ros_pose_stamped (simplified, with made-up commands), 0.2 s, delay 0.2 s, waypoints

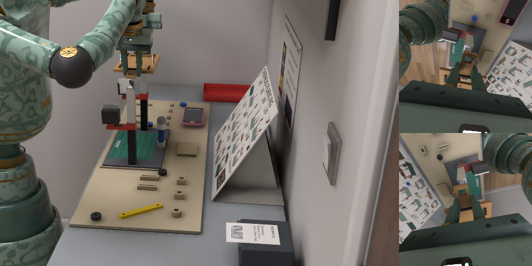R 421 -85 291, 0 21 -98, -100 1 0, 25. L 422 120 292, 0 -20 -98, 100 1 0, 25. Base. Camera 655 -1549 741, -3 92 -39, 100 5 4
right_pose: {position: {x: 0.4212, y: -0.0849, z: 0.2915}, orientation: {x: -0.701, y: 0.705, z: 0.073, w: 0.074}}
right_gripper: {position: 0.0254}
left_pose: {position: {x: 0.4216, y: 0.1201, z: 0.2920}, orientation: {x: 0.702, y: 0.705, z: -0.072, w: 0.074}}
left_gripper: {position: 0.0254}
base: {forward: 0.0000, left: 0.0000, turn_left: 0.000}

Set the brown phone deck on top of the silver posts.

right_pose: {position: {x: 0.4197, y: -0.0839, z: 0.2860}, orientation: {x: -0.704, y: 0.703, z: 0.073, w: 0.076}}
right_gripper: {position: 0.0155}
left_pose: {position: {x: 0.4191, y: 0.1202, z: 0.2865}, orientation: {x: 0.700, y: 0.707, z: -0.070, w: 0.070}}
left_gripper: {position: 0.0002}
base: {forward: 0.0002, left: -0.0007, turn_left: 0.000}
